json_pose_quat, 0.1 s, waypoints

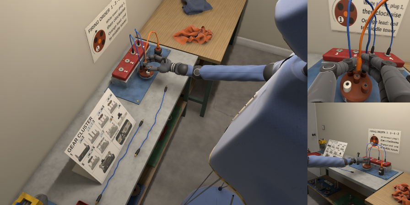R 938 -233 917, 92 37 -14, 37 -93 3, 8, tips 0 -15 176, 15 14 177, -15 17 178. Base. Camera 3 592 2148, 43 -41 -80, -69 -72 -1
{"arm": {"position": [0.938, -0.233, 0.917], "rotation": [0.111, -0.741, -0.155, -0.644], "gripper": 0.008, "thumb": [0.000, -0.015, 0.176], "index": [0.015, 0.014, 0.177], "middle": [-0.015, 0.017, 0.178]}, "base": [0.000, 0.000, 0.000]}

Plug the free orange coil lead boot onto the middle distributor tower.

{"arm": {"position": [0.937, -0.233, 0.912], "rotation": [0.111, -0.742, -0.150, -0.644], "gripper": 0.000, "thumb": [0.000, 0.002, 0.168], "index": [0.015, 0.002, 0.172], "middle": [-0.015, 0.003, 0.172]}}
